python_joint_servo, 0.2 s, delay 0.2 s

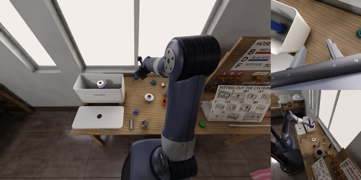R joints -10 33 91 29 32 128, 580 149 259, 40 33 -86, 65 -76 1, 55. Torso joints 532. Base. Camera 18 154 802, 63 0 -78, 0 -100 0
arm.servo_j([-0.170, 0.570, 1.580, 0.506, 0.566, 2.232])
arm.gripper.move(0.055)
torso.move(0.532)
base.move(0.000, 0.000, 0.000)

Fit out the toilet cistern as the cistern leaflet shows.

arm.servo_j([0.046, 0.542, 1.647, 0.604, 0.558, 2.061])
